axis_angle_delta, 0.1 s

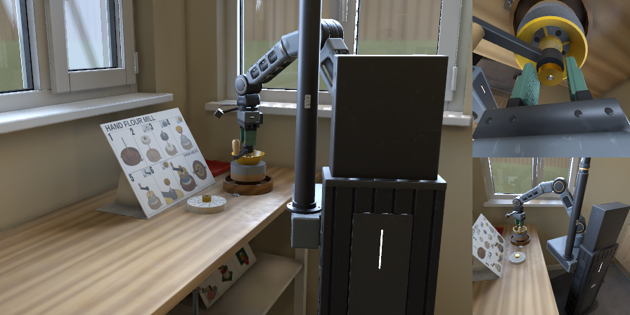R 383 352 949, 0 0 -100, 93 36 0, 39. Base. Camera -1286 192 1274, 97 12 -22, 12 -99 0

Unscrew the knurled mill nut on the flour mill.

position: 0.0 0.0 0.0; rotation: 0.00 0.00 -1.00 29.0
